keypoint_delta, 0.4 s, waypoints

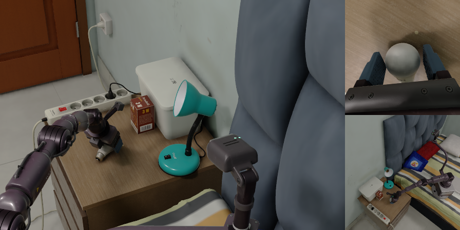R -191 1268 1389, 19 91 37, 89 0 -45, 67. Camera 1260, 1 64 77, 100 -2 0

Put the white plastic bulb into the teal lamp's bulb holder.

R502506501502498500494499504
